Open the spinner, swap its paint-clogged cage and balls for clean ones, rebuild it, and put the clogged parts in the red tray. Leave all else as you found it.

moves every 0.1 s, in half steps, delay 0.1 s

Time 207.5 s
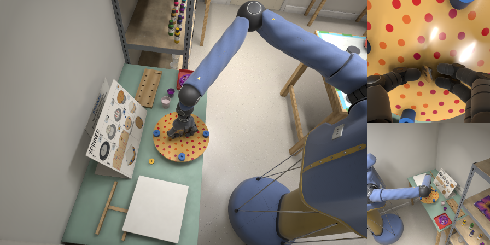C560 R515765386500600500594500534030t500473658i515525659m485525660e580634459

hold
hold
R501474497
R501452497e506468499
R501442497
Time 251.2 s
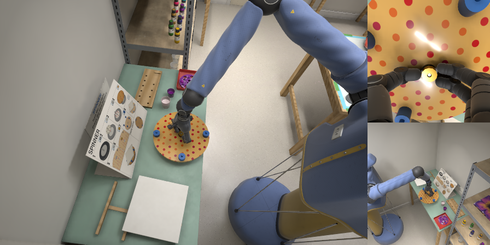C560 R514765386500600500447500585025t500476658i515523660m485523660e577596428

R501496497500450500500t500504498i500497499m500497499e498512510
Rt500507497i500494498m500494498e498522525
R502498499500502500500e498522525
R501498497500514500500t500498501i500496501m500496501e499524527
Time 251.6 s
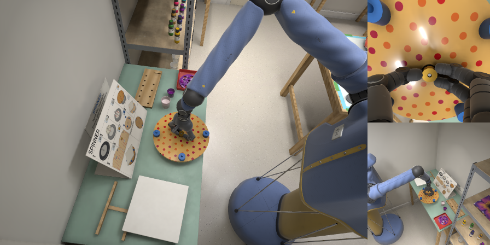C560 R514765386500600499423500564020t500478657i515520659m485520659e577595427

R501498497500550500500t500499501i500501501m500500501e500540544
R501498497500586500500t500502500i500499500m500498500e504576582
R502500499500604500500t500506498i500497498m500496498e505584583
R500500500500606500500t500506497
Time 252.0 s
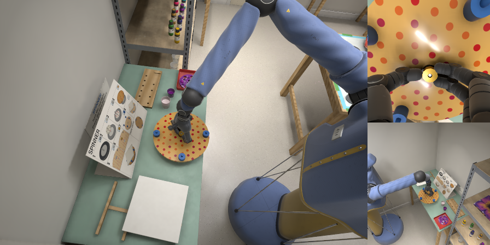C560 R514765386500600499457500590020t500477658i515519660m485520660e578603438

R501498497502606499500t500507497i500495498m500495498
R501498497502606499500
R501498497500606500500
R502498499500606500500t500507497m500495498e502544530
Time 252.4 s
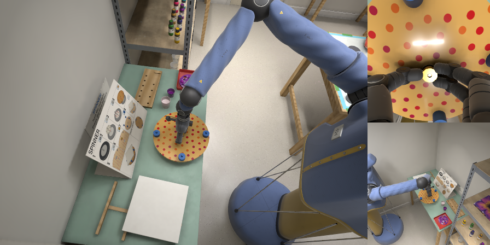C560 R514765386500600500532500595018t500478658i515518659m485518659e578615448

R502498499500606500500i500495498
R502498499501606502500
R502498499501606502500e504542524
R502498499500606500500
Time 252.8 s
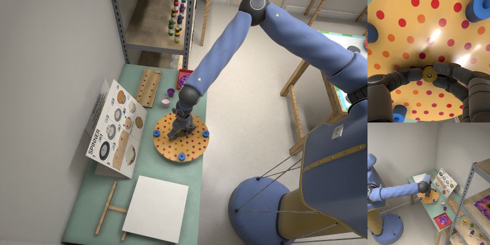C560 R513765386500600500589500546018t500478658i515518659m485518660e579624454

R504498498500606500500
R504498498500604500500e501544517
R504500498500604500500
R504498498500602500500e501538513
